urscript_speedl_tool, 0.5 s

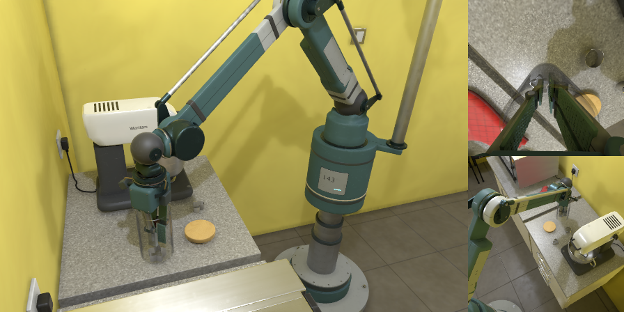R -216 747 848, -2 100 3, 35 -2 93, 12. Camera 1680, 1 48 88, 100 -3 0

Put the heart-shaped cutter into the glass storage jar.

speedl(in_tool([0.001, 0.020, -0.123, 0.00, 0.00, 0.00]), a=5)
rq_move(236)
